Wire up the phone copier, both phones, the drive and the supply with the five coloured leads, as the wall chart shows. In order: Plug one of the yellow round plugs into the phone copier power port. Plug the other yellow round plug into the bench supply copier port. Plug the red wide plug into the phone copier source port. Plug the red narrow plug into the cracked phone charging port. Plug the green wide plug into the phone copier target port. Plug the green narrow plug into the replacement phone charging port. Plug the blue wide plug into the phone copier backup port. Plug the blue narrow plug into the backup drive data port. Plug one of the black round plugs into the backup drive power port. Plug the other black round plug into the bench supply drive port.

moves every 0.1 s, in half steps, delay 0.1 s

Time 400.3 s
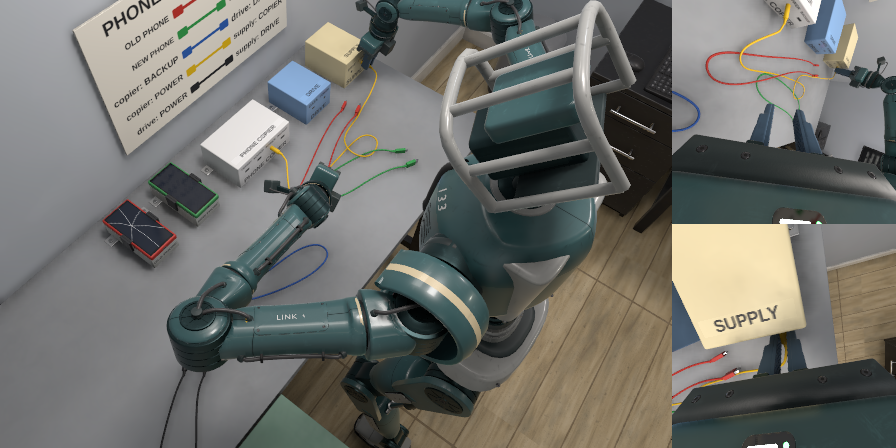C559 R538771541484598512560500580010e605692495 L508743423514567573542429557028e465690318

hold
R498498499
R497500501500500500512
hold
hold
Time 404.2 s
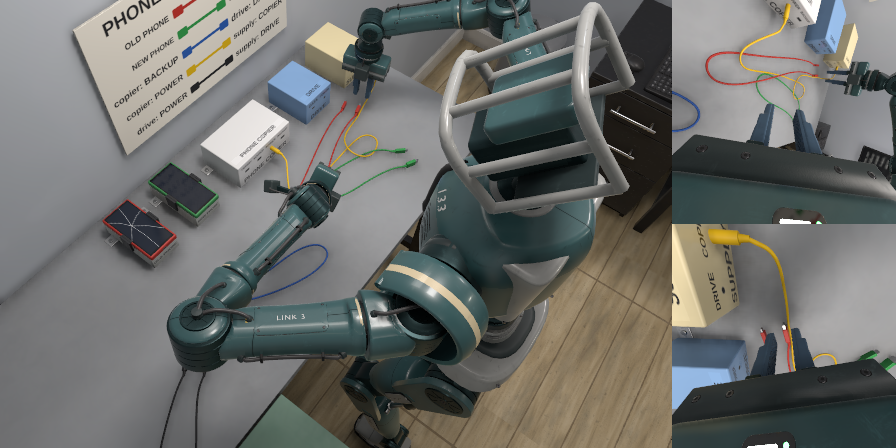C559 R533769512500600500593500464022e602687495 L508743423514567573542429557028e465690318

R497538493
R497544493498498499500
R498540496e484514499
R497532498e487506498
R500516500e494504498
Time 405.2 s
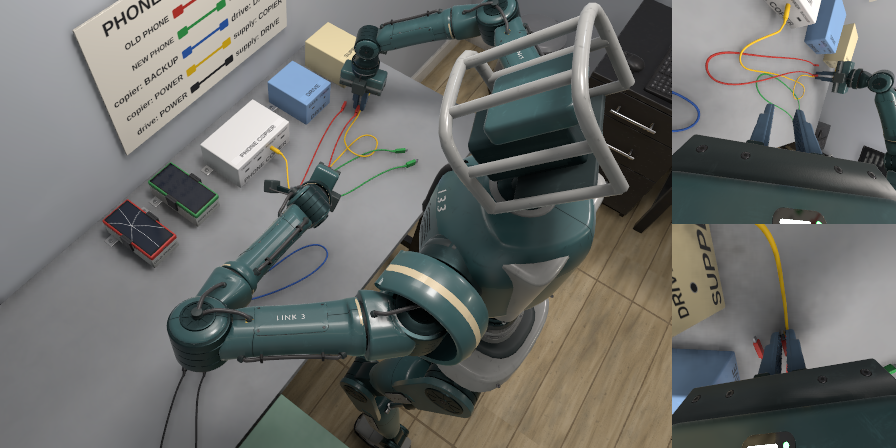C559 R533780511500600500594500466008e598691494 L508743423514567573542429557028e465690318

hold
hold
hold
R499484497500498500500
R498468496501496503500
R495450489502486508500
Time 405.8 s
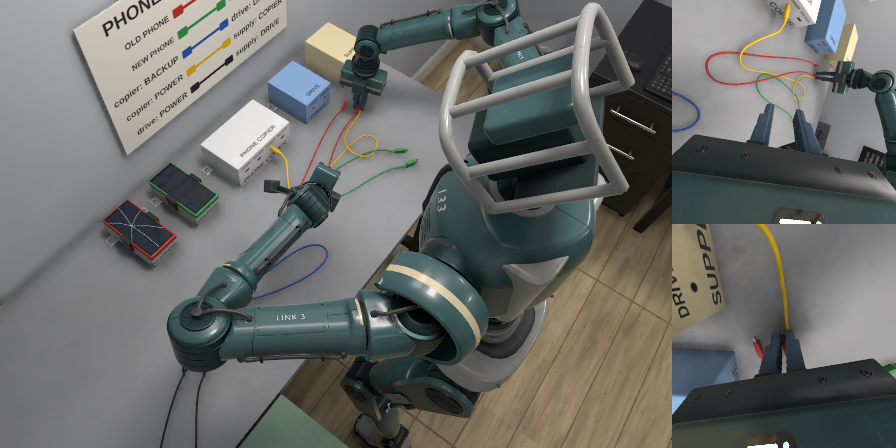C559 R533779511500600500594500466008e598691494 L508743423514567573542429557028e465690318

R491442482503474514500
R488444475505468518500
R487452469504468519500
R483460460498466521500
R480466448494466520500e529492500
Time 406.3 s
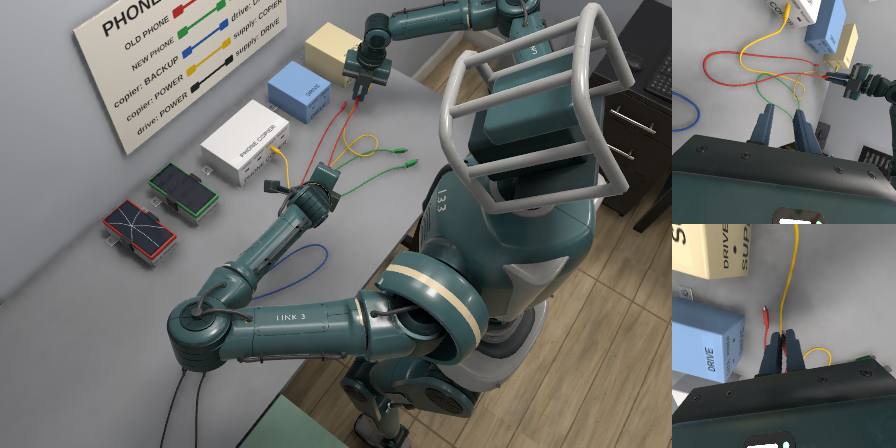C559 R530766505487599501598513487008e607686495 L508743423514567573542429557028e465690318

R475474433491468521500e517492499
R472480423491468521500
R473486422491468521500
R475490423492466519500
R473492425489466519500
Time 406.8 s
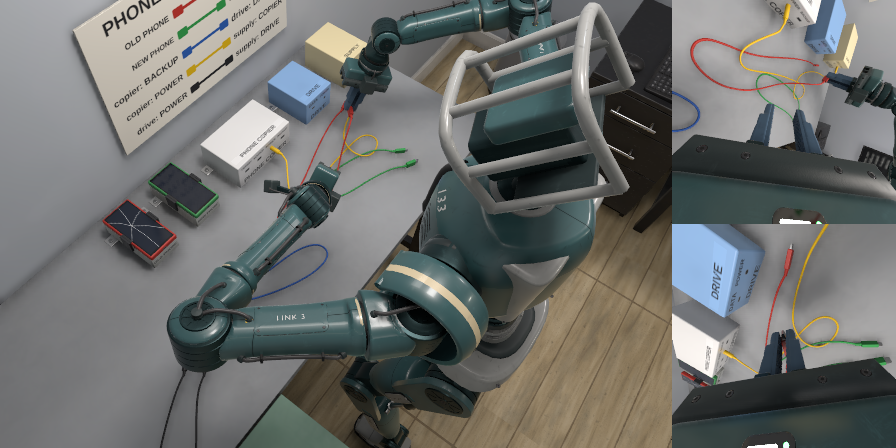C559 R523759488470595489594531515007e612685495 L508743423514567573542429557028e465690318

R473490425489468519500
R475490426491468521500
R476490424491468521500e490510501
R478490425489468519500e486512500
R478490425491466518500e481512499
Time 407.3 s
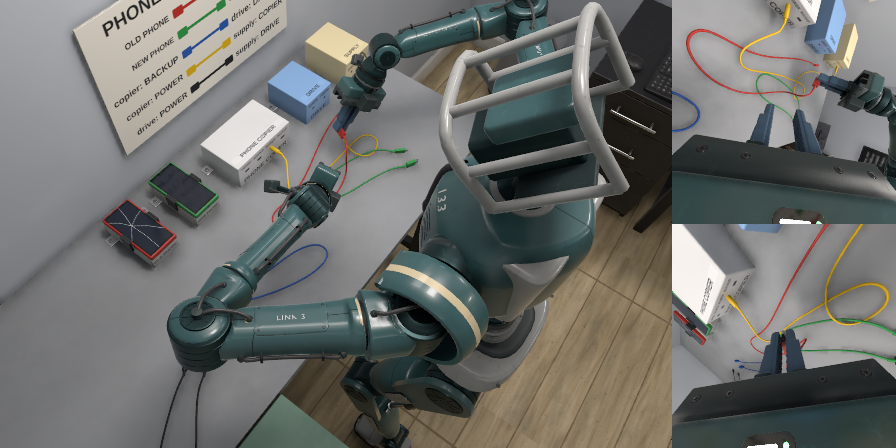C559 R517757468460587471578549538007e611689495 L508743423514567573542429557028e465690318

R478490425492466519500e477516499 L503504507
R476488424491468521500 L508508517
R480490426489468519500 L512516532
R481490432491470518500 L517520540
R484492448493478514500 L516518534
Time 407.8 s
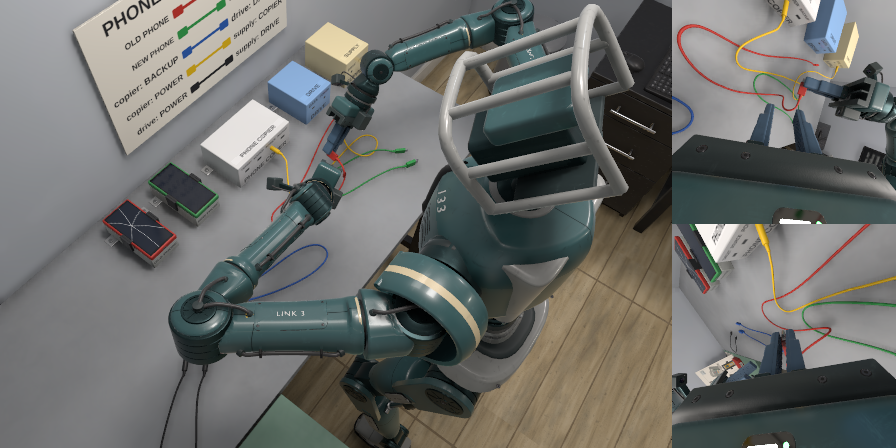C559 R511754449457576451555565553007e604693495 L510745427514567573542429557028e464692323

R489494466496486509500 L511512524
R497498483498492506500 L504506512
R499498494
hold
hold
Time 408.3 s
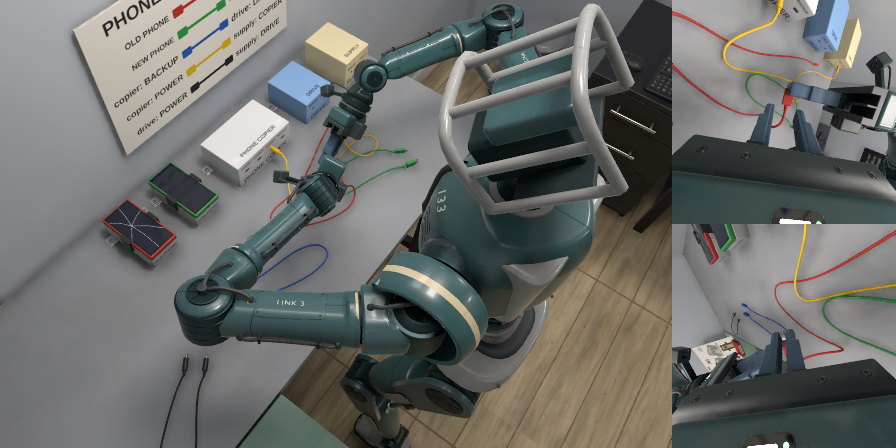C559 R508753440458571443542571557007e601697494 L512748432514567573542429557028e464696330

hold
L502504508499500502500
L503510517501500503500
L505516525501500503500
L506520531501502503500
L506518528
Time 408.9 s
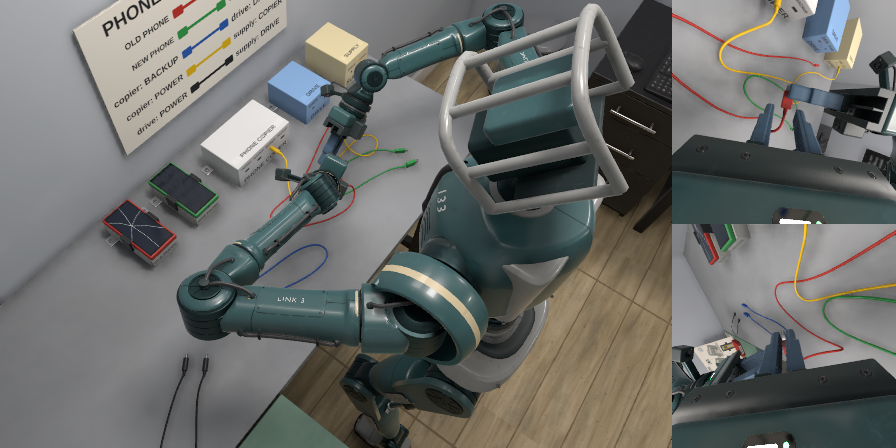C559 R508753441458571443542571557007e601697494 L513749435513567573543430557028e465697333

L505516518
L502508508
hold
hold
L498500499500500500472
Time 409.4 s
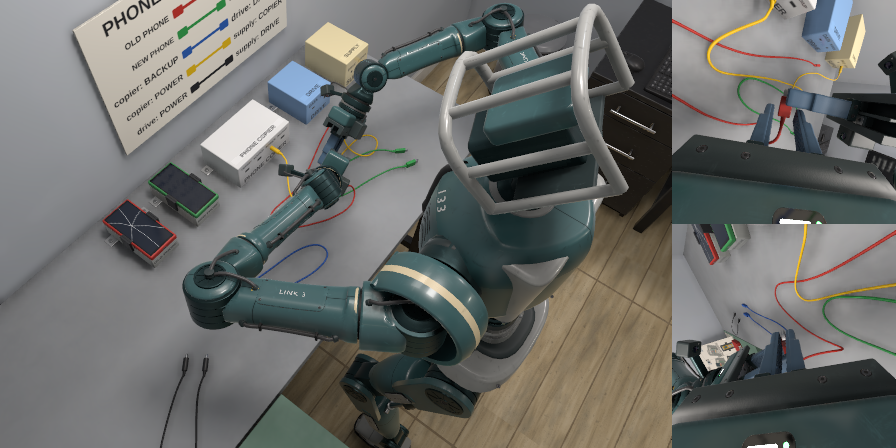C559 R508752441458571443542571557007e601697494 L514753440513567573544430556028e466700337

hold
L500500500
hold
hold
hold
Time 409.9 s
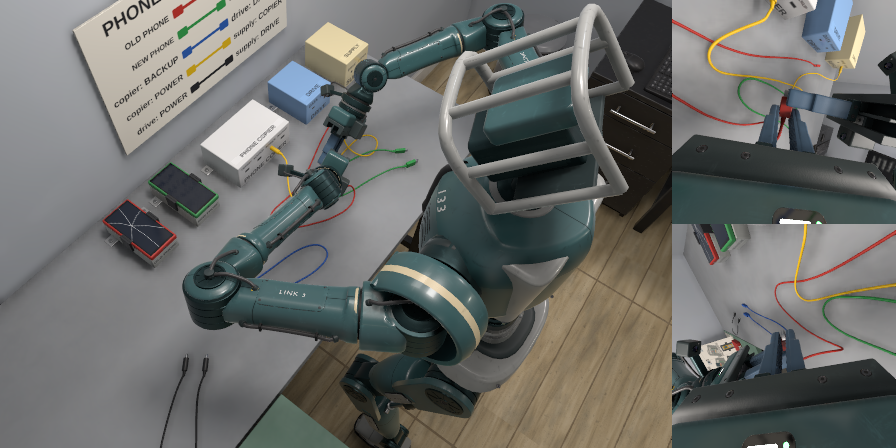C559 R508752441458571443542571557007e601697494 L514753439513567573544430556015e466700337

R500500500500500500513
hold
hold
hold
R502496504
R507484514
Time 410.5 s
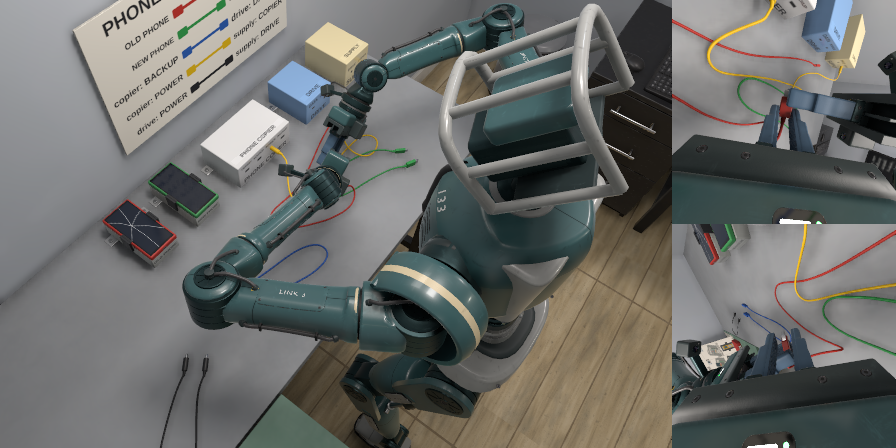C559 R508752441458571443542571557020e601697494 L514753439514567573544430556015e466700337

R514472533501502498500
R518464553502506494500e531476504
R518468563502514489500e529472503 L494502501496500502500
R514482562503524485500e527474503 L486506500492500504500
R510498560505530482500 L468508501484500509500
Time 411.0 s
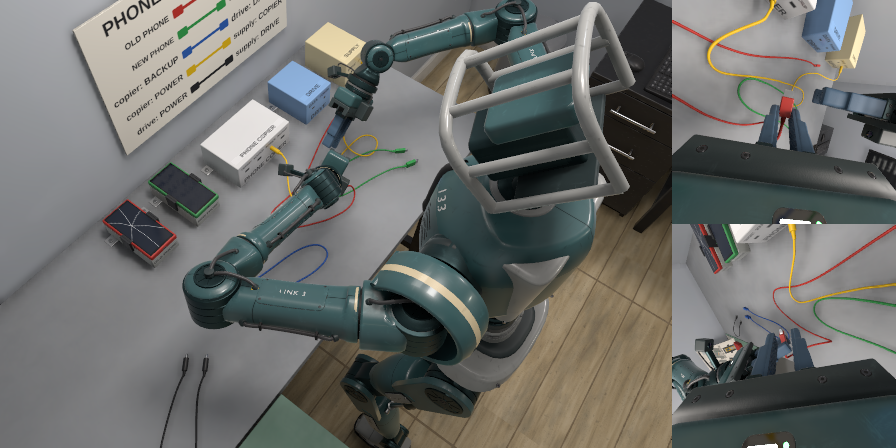C559 R512746451458573446548568555020e607692495 L514753440513568572545431557015e466699338

R508502560506532480500 L448510502478500514500
R508504560507532478500 L437514504472500517500
R507506562507532478500e503492499 L433520503468498519500e508446539
R508504560506530480500e498482499 L433520503467500521500
R509504562506530480500e498478499 L430520504467500521500
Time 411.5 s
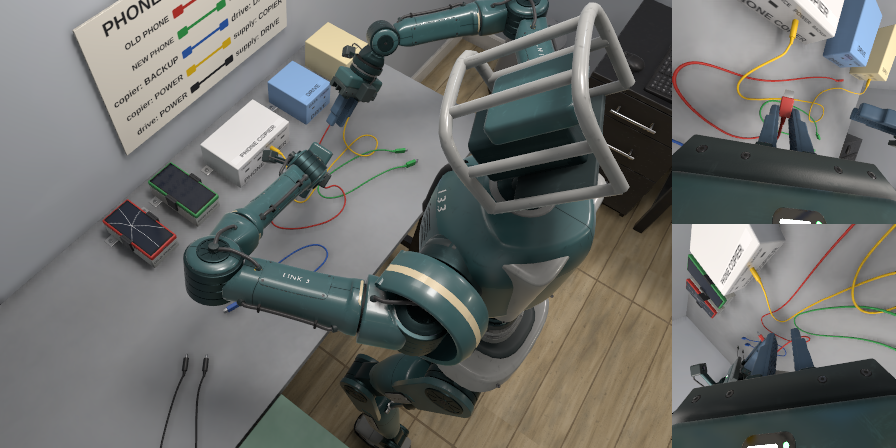C559 R514746466459583462573555541020e611688495 L500756440503582557552450569015e466688344

R509502562506532480500e494478498 L432522505468500522500
R509504562506532477500e494482498 L433522506470500523500
R509504562507532478500 L435522507470500523500
R510504560506530480500 L437522508471500522500
R510504560506530480500 L447522508475500519500
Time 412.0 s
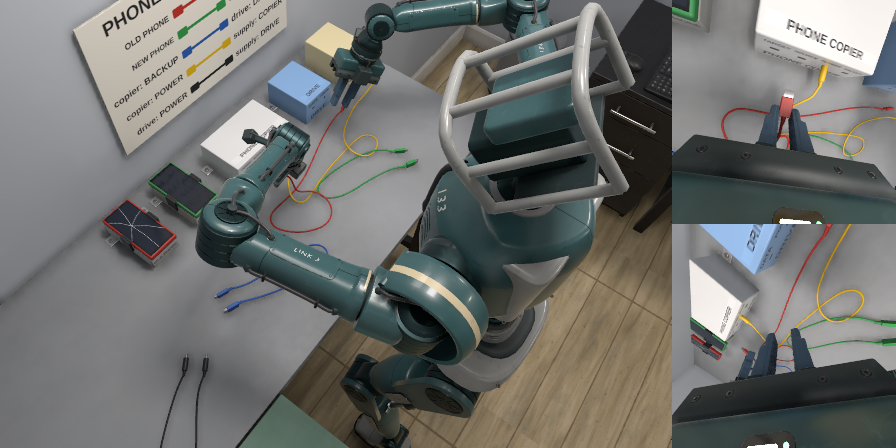C559 R517747483467592478591537520020e609683495 L482762442485593532559483579015e471683357

R510504560506532480500 L462514506483500515500
R510502557507532478500 L479508503492498509500
R512502558507532478500 L490504501
R512502558506530480500e472486496 L497502501499500502500
R512502561506530480500e470486494
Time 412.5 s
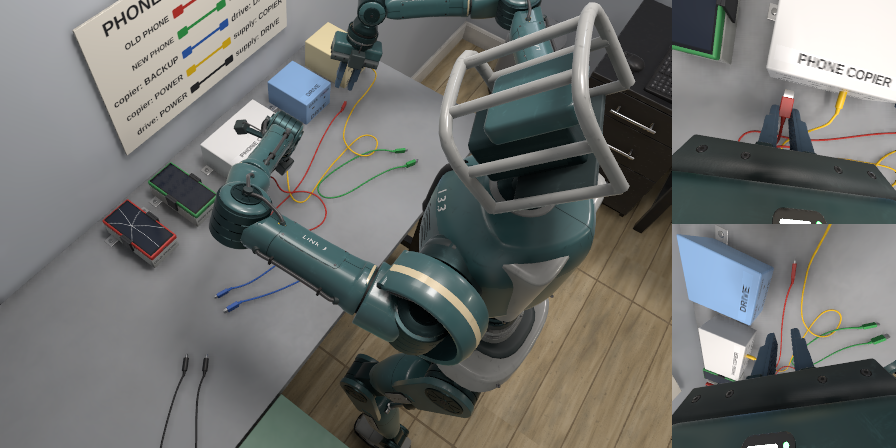C559 R520748498481598491598519494020e604681494 L474765443474595519559500580015e475684364

R512502558506530480500
R511502555506530480500
R509504547505526482500
R507502533503518488500
R505500518503510492500
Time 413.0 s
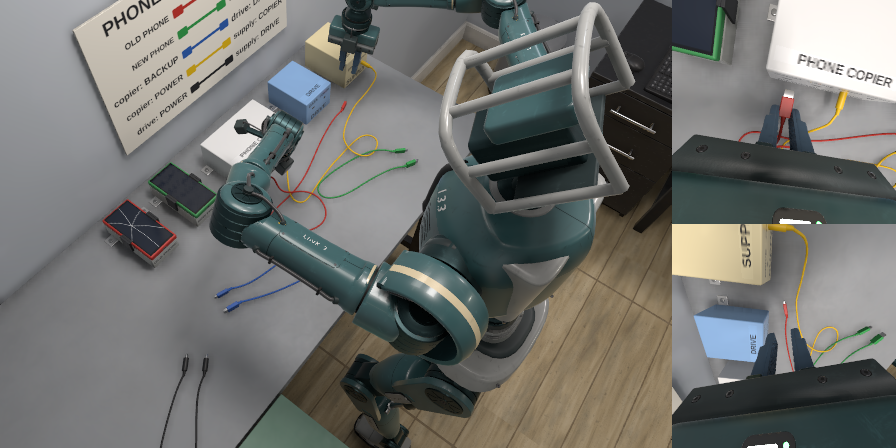C559 R523748513497600498595502469020e595679493 L474765444474595519560501580015e475684364

R503500507
R501500503
R500500500502500501500
R500500500
hold
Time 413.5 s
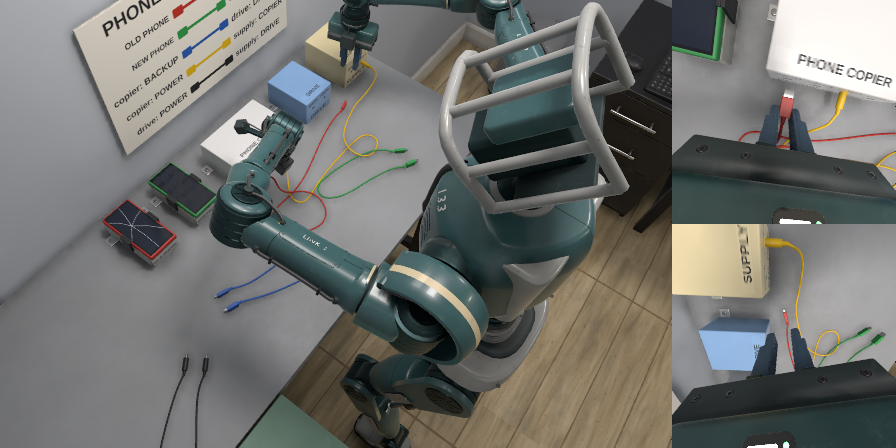C559 R524748515500600500593499465020e594679492 L474765444474595519560501580015e475684364

L504500505
L511504517
L519512529
L522520539e523516537
L518522538e524516536
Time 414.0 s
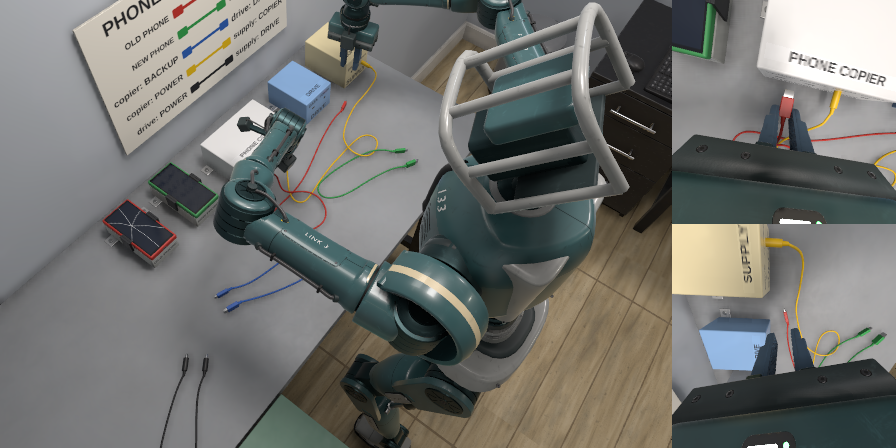C559 R524748515500600500593500465020e594679492 L476766447474595519560501580015e476686367

L507524529e518520527
L499520516e510518514
L496508509e506506506
L494504506
L494498506
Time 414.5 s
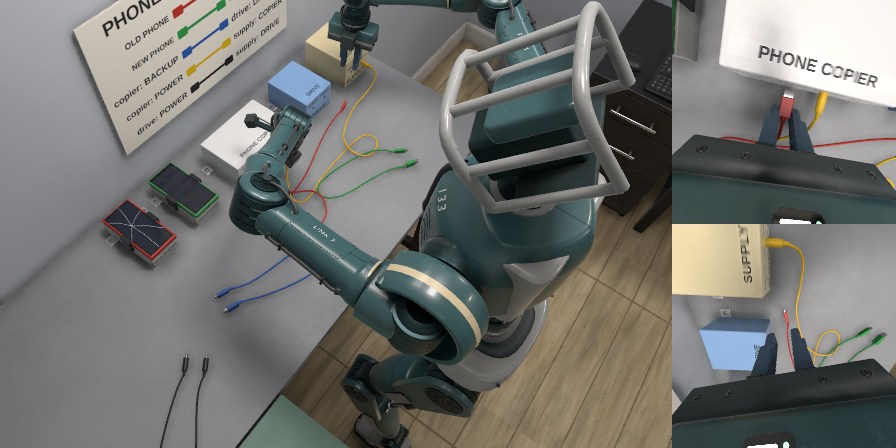C559 R524749515500600500593500465020e594679492 L478772453474595519560501580015e481690374

L492498504
L492500504
L491500506
L487500508
L484502509
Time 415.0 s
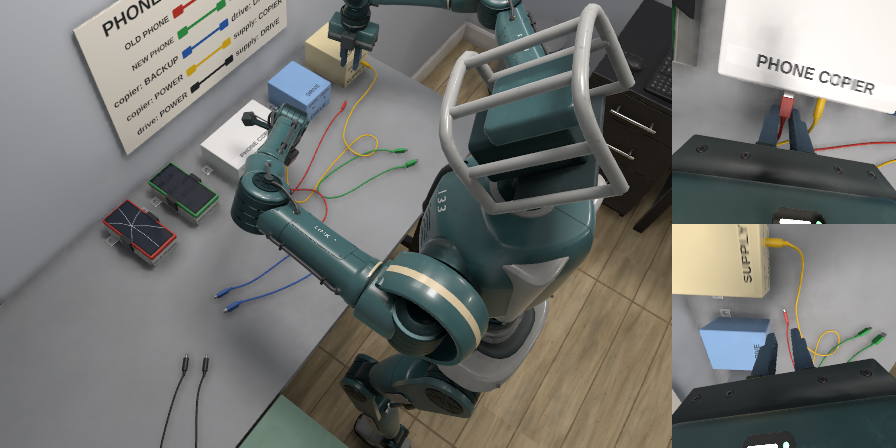C559 R524748515500600500593500465020e594679492 L476771454474595519560501580015e481691374

L482502512503500499500
L482502512
L479502513
hold
hold
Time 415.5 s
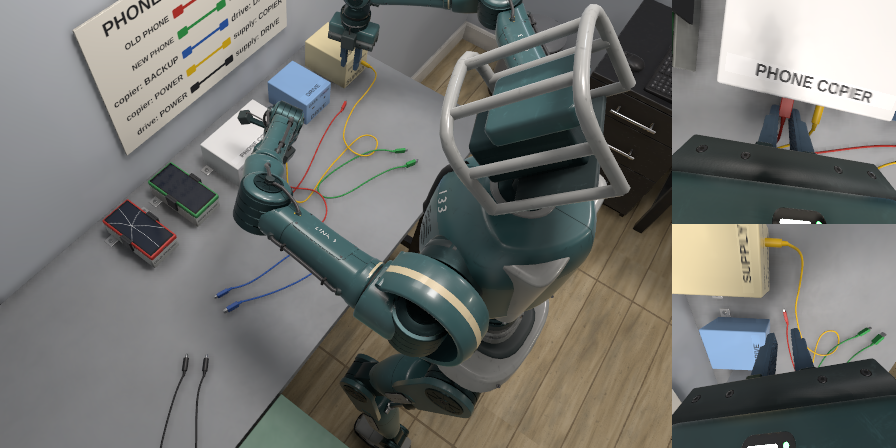C559 R524748515500600500593500465020e594679492 L474771455475595518560500580015e482692375

hold
L489500505
L493500503
L497500501
L501500498
hold
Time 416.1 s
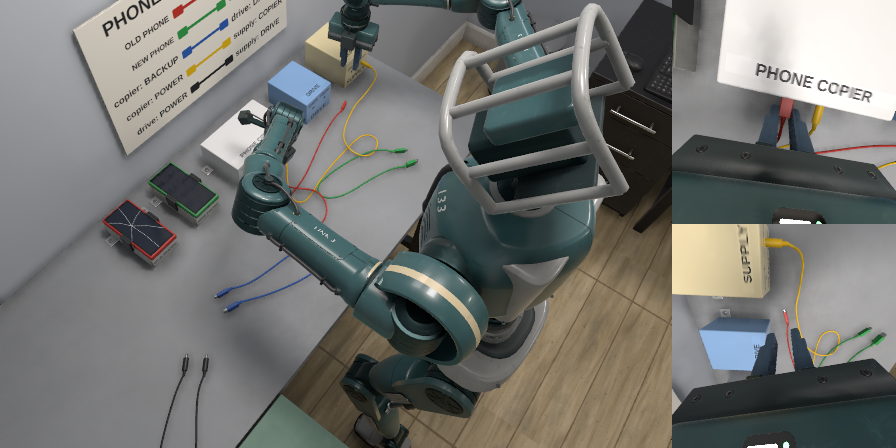C559 R524748515500600500593500464020e594679492 L474771455475595519560500580015e481692375

hold
hold
hold
L500500500500500500512
hold
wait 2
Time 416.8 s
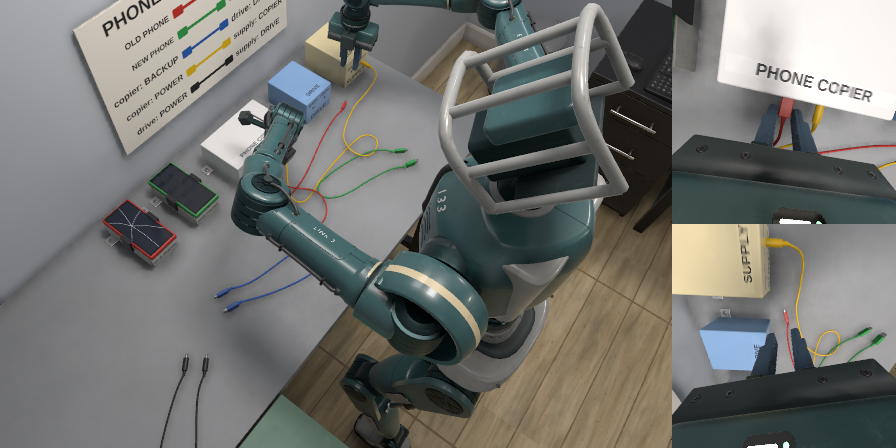C559 R524748515500600500593500465020e594679492 L474771455474595520560500580025e481691374

hold
hold
R500510500 L505486496
R500524500 L511470491
R500546500 L523452477505500496500e480460469
R500564500 L533446465513500492497e468452450
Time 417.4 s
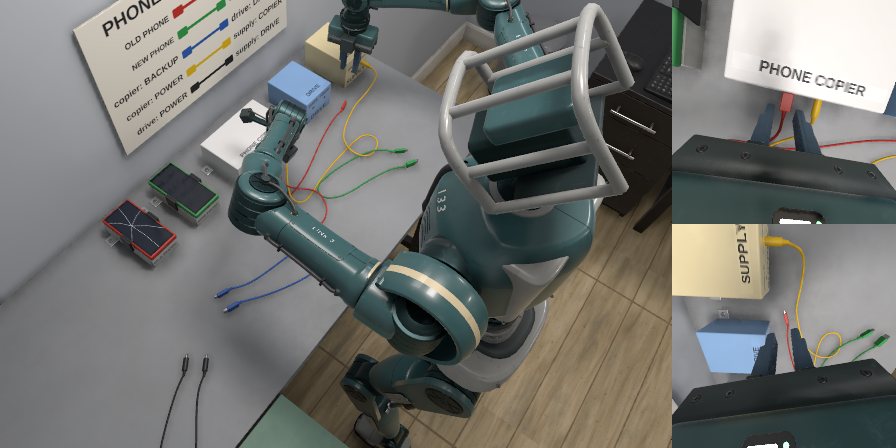C559 R524752516500600500593500465020e594680493 L476767454475595520560499580027e480689373

R498572499 L538450453522500486500e457458423
R498570499 L541462446525500481500e456472411
R499554502 L543468440529498478500
R502534501 L543470440530500477500
R500514500 L544470441530500477500
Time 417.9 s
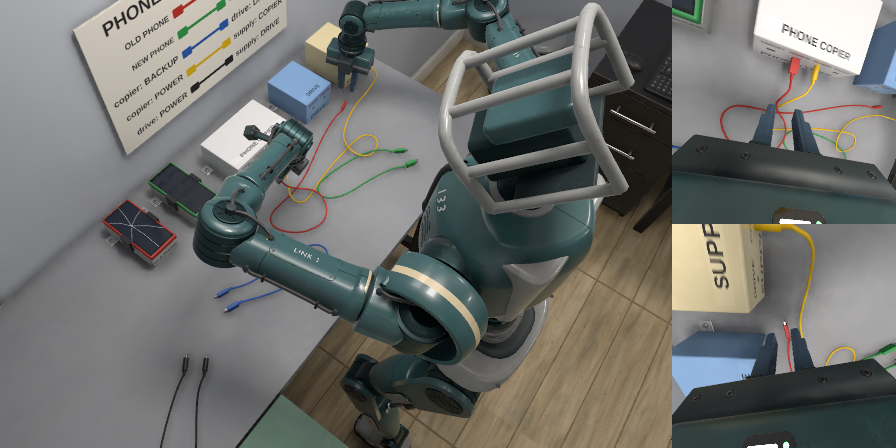C559 R524768516500600500593500464020e591687493 L486756440488591540557474577024e470680354

L544470441530500477500
L544468441530500477500
L543466440532500478500
L542468441529500478500e501522397
L539472445528500480500e508520405
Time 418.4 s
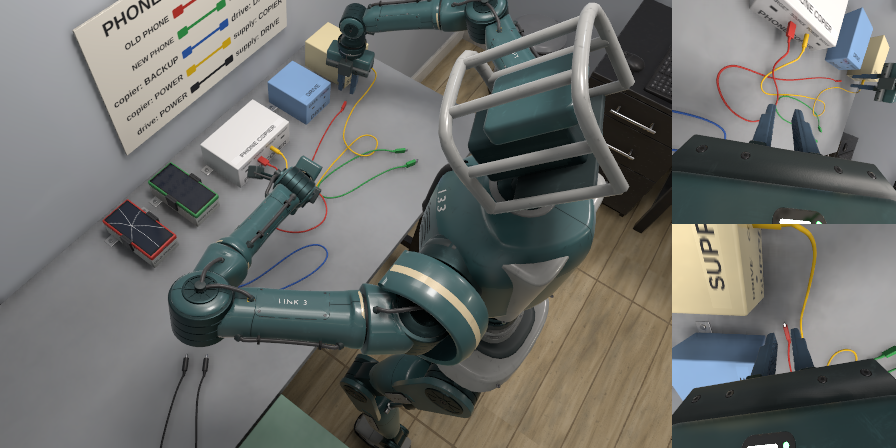C559 R524769515500600500594500465020e591688493 L498747424506577563549442566024e464685325

L529478460520500484500e510518427
Re498494499 L519486472514502490500
L508492488
hold
hold
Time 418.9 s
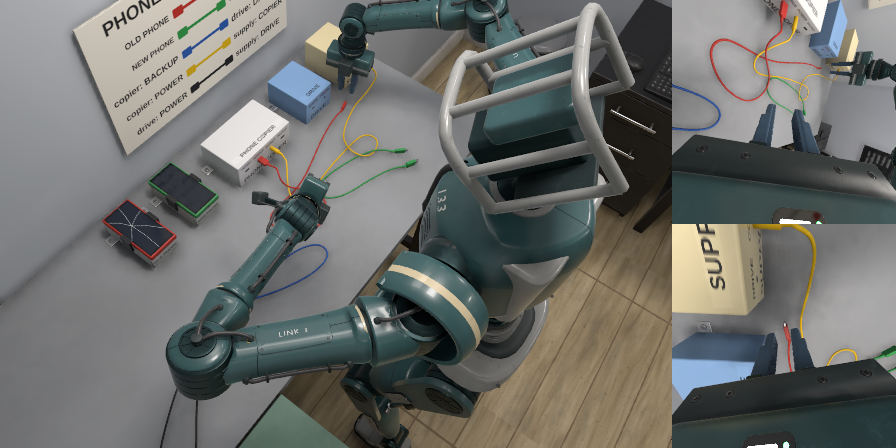C559 R524769515500600500594500465020e590687492 L503743416514567573543429556024e466688308

hold
R499512497 L500500500
R499524497
R499540497500498500500
R501546498
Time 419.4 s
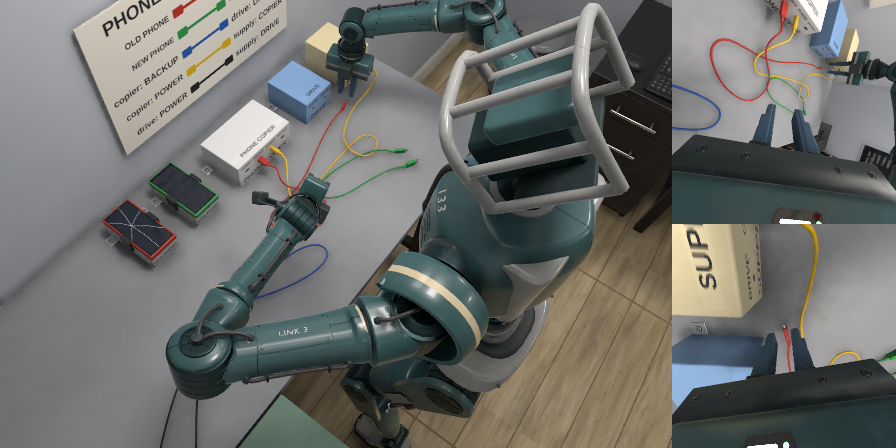C559 R523772515500600500594500465020e590689492 L503743416514567573543430557024e466688308

R501542498
R501530498
R500516500
hold
hold
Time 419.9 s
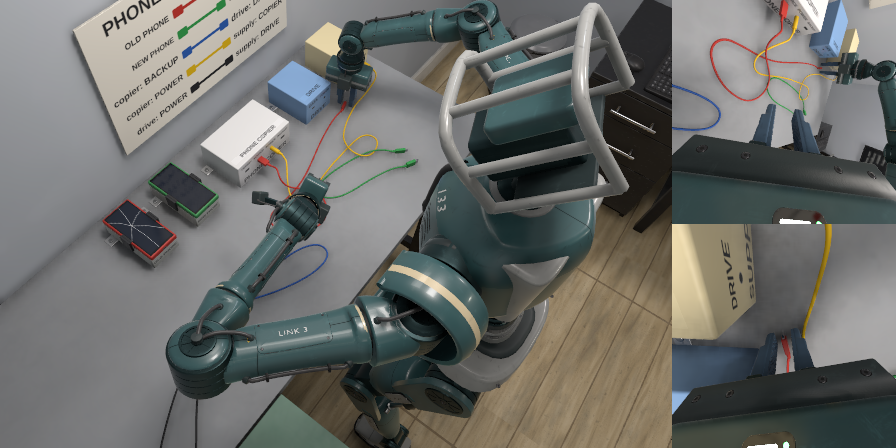C559 R524781515500600500594500465020e588694492 L503743416514567573543430557024e466688309

R498500499500500500479
hold
R500500500
hold
hold
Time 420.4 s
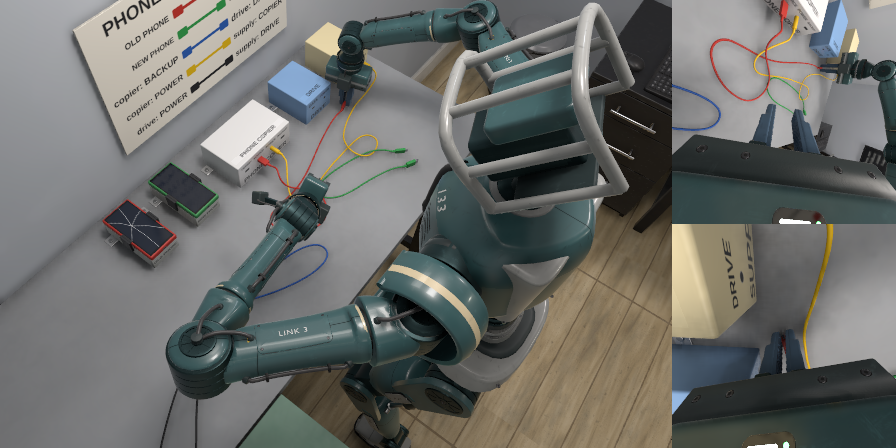C559 R524781515500600500594500465007e588694492 L503743416514567573543430557024e466688309

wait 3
R499484497
R499466494501496503500
R494446487502484508500
R493438478502474516500e539460509
R488438471504468519500e547466509
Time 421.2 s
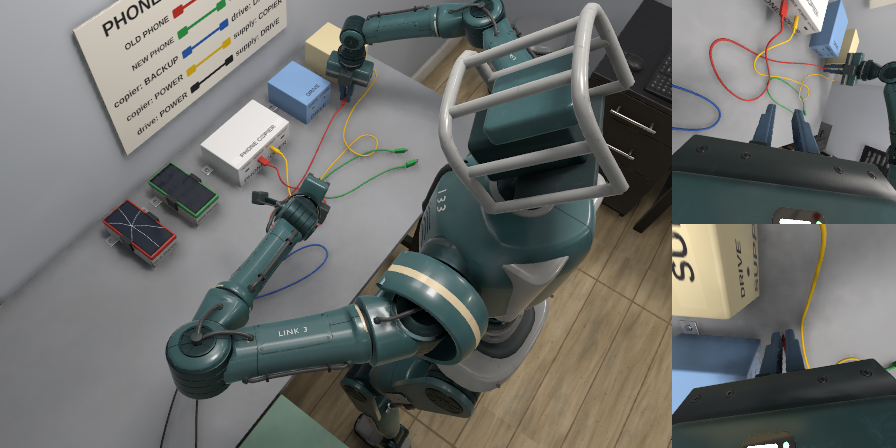C559 R523774513498600501595503470006e591690493 L503743416514567573543430557024e466688309

R487448462504468519500e543476507
R484460448498468521500e537486506
R482468433494468520500
R480476419491466521500
R477484412489466519500
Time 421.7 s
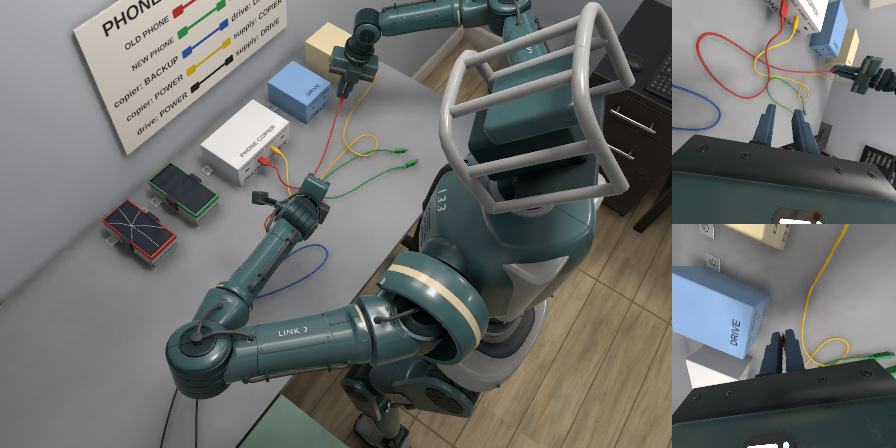C559 R519762502479598498598521498006e602684494 L503743416514567573543430557024e466688309

R476490410489468519500
R477490412491468521500e504504501
R480490415491468521500
R480490415491466521500
R480492415491466518500
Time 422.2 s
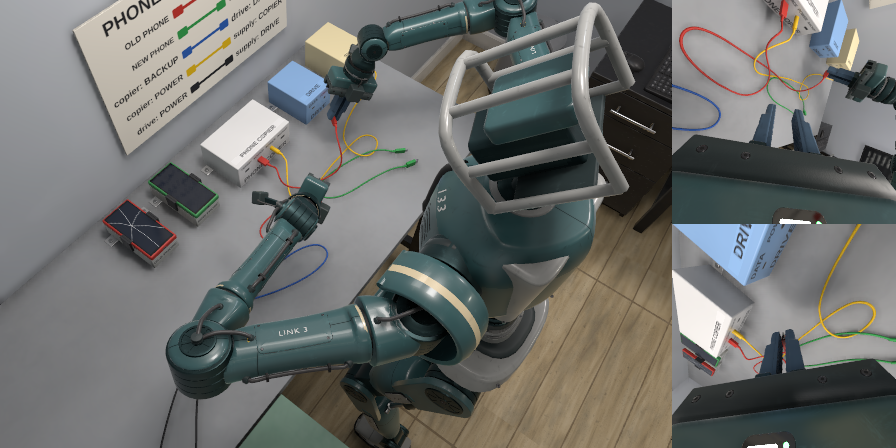C559 R513758479465592481589539524006e604686495 L503743416514567573543430557024e466688309

R480490415492468519500
R481490413491468521500
R481490413491468521500e484514499
R480490415489466519500e478514497 L503504507
R482488416491466521500 L506510516
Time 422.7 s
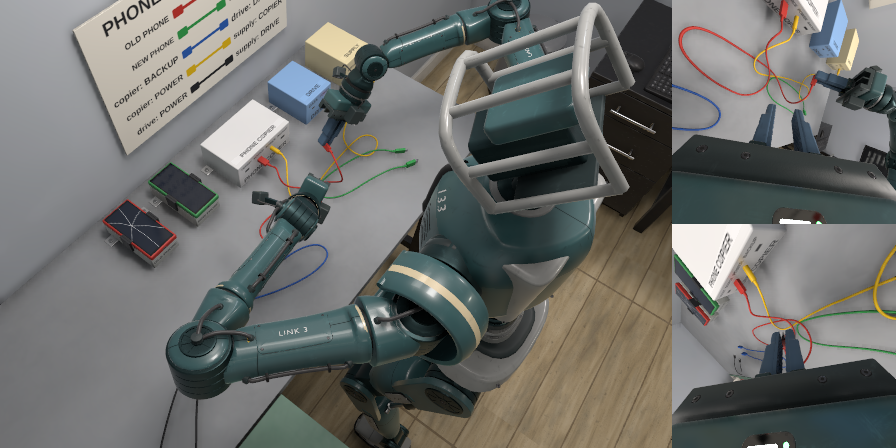C559 R508756456457583463570556545006e602690495 L503743416514567573543430557024e466688309

R483490417491468521500 L513518531501498498500
R486490421492470519500 L517520540
R488492439494478513500 L514518533
R492494461494486508500 L509512523
R496498481497492505500 L505506511
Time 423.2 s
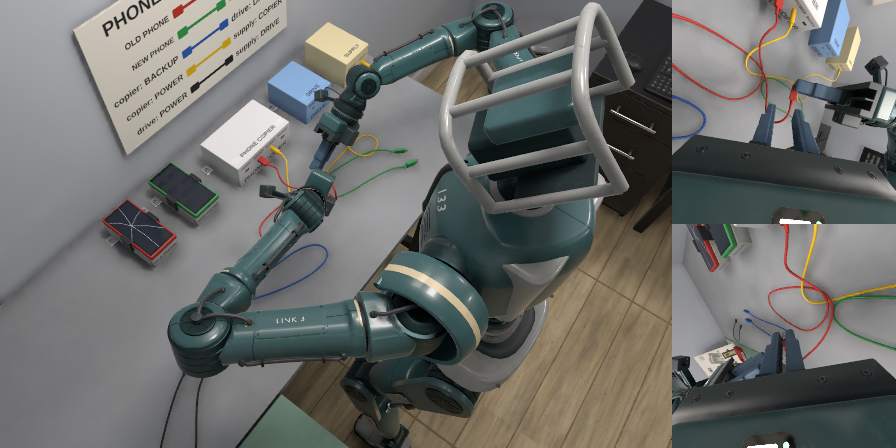C559 R503753436457572446546569556006e595696493 L506747423514567573542429557024e465693318

hold
hold
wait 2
L502504508
L502510518499502502500
L503516528
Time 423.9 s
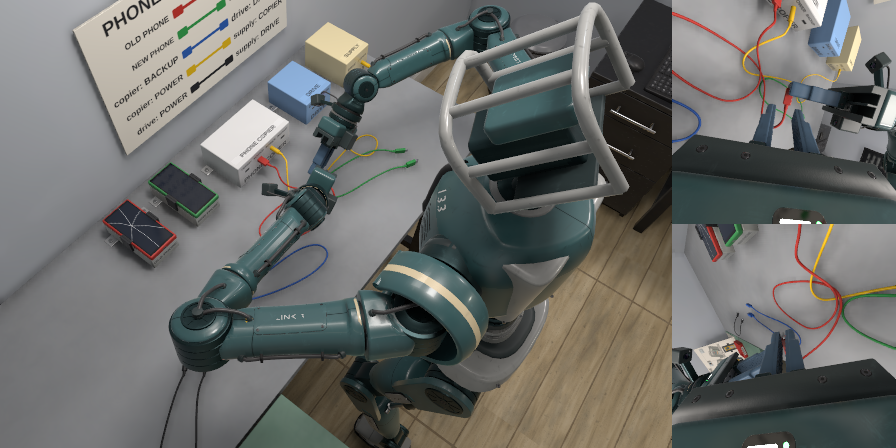C559 R503753433458571443542571557006e594697493 L507748425514567573542429557024e465694320

L504520534501502503500
L504520529
L504516519
L501508510
hold
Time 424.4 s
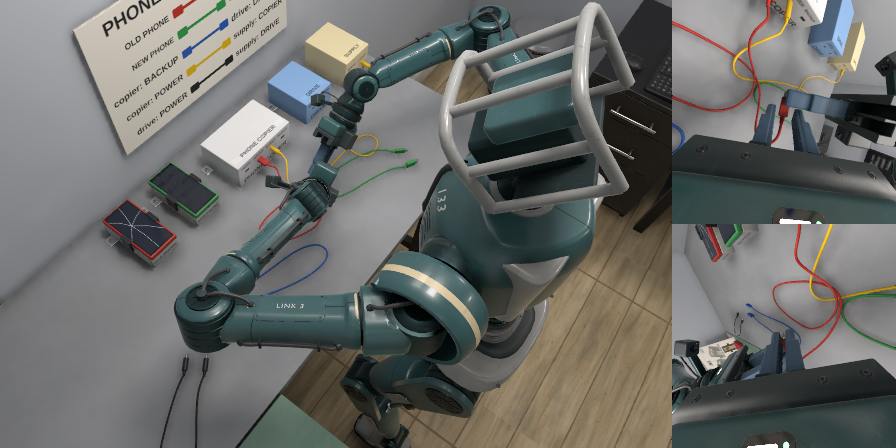C559 R503753433458571443542571557006e594697493 L508752432514567573544430556024e465698328

hold
L501500498500500500476
hold
hold
hold
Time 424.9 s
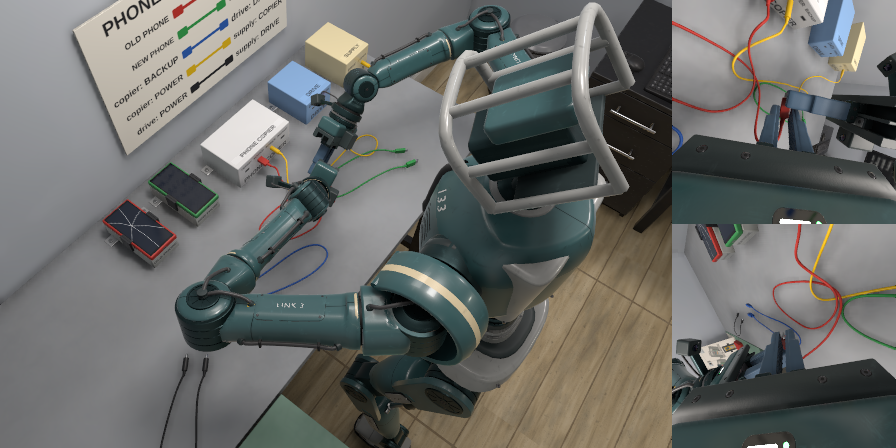C559 R503753433458571443542571557006e594697493 L508753433514567573544430556012e465698328

hold
hold
R500500500500500500513
hold
hold
hold
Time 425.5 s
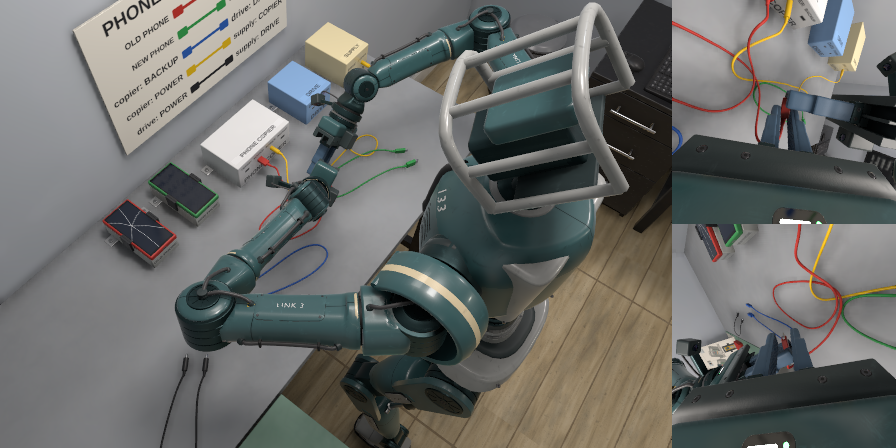C559 R503753433458571443542571557019e594697493 L508753433514567573544430556011e465698328

R502494504
R507484514
R517472528501502498500
R532464543501506496500e548472511
R543468548501514491500 L492500494499500502500
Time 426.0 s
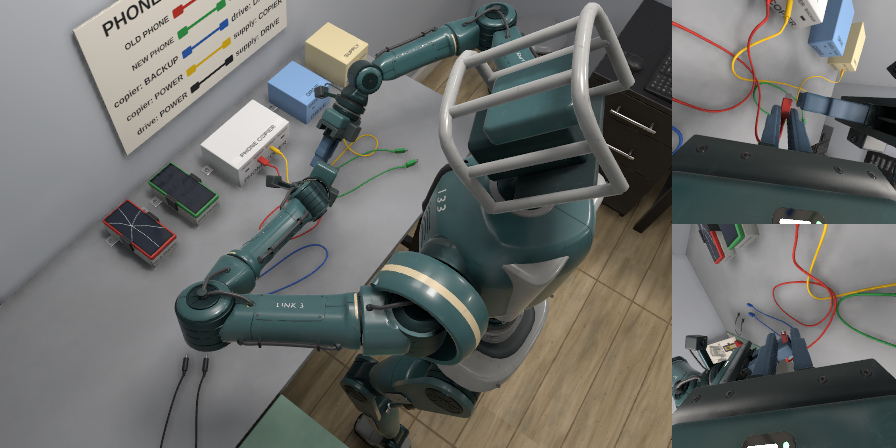C559 R505749437458571444543570556019e597696494 L508753433514567573544430556011e465698328

R549482542503524485500 L477502484495500504500
R550496533505530482500 L455504467488500507500e498460474
R551502532505532482500 L430508451483500511500
R554506531504530479500 L412510437479500513500
R555506532504530479500 L406510432477500513500e506442451
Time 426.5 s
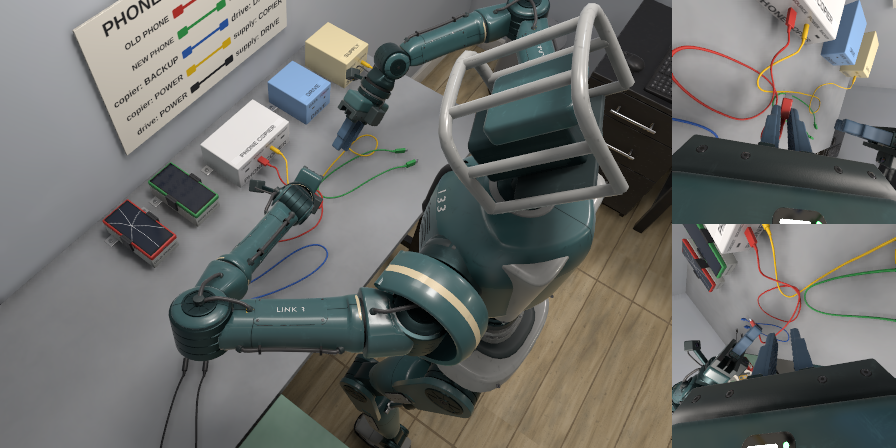C559 R519745448456579457565561545019e611689495 L497754425509574567548438562011e464691323

R555504532503532481500 L402510430476500515500
R555504532503532481500 L402510430476500515500
R555506532504532479500 L402510430476500515500
R554504531504530479500 L401508432474500517500e509484468
R555504532504530479500 L401510432474500517500e509484472
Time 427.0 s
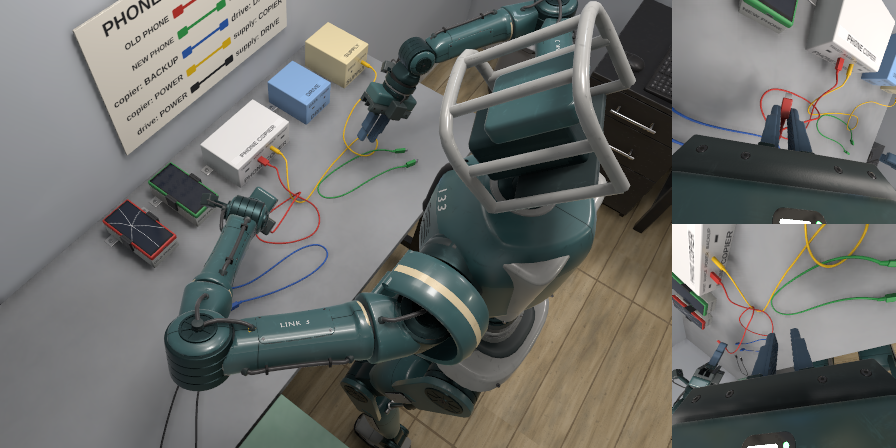C559 R533747456461588472585546526019e624686494 L470756407498586550555459573011e466682310

R557504533503532481500 L401512432476500515500e507492478
R558504532503532481500 L399514432477500516500e506496484
R557504531504530479500 L398518437476500518500e502506489
R557504531504530479500 L397524441476498518500e499518494
R557504531506532480500 L399530447479498517500e496518507
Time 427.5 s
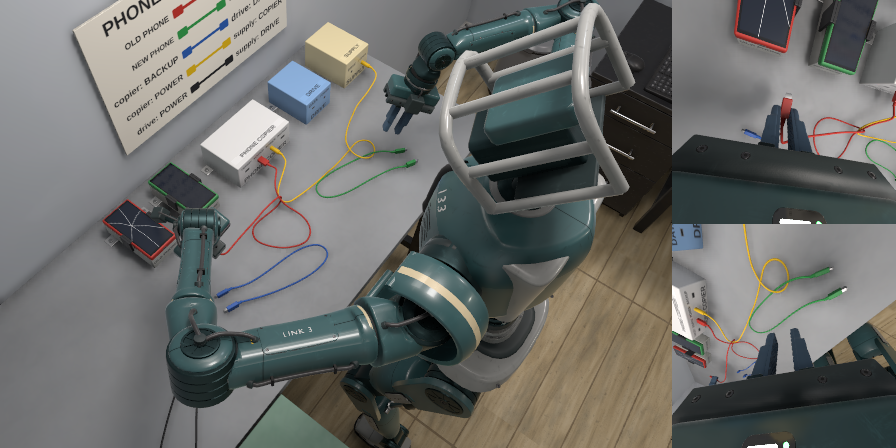C559 R548747464472595485596529501019e636686491 L444760390484594531559484579011e468680304

R558504532506532480500 L412528458483500515500
R559504530503532481500 L437520472487500513500
R558502532503532481500 L465512484492500509500
R559502530504530479500 L486504493
R558502529504530479500
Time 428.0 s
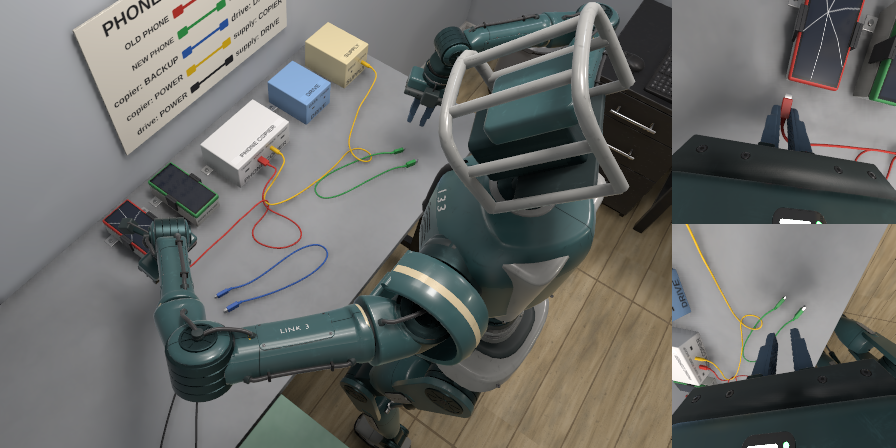C559 R564748472486599495596512473019e645688487 L427766382474595519560500580011e467683307

R556502528503530481500
R547502524504526483500
R532502517503518488500 L502500501
R518502509502510494500
R509500504
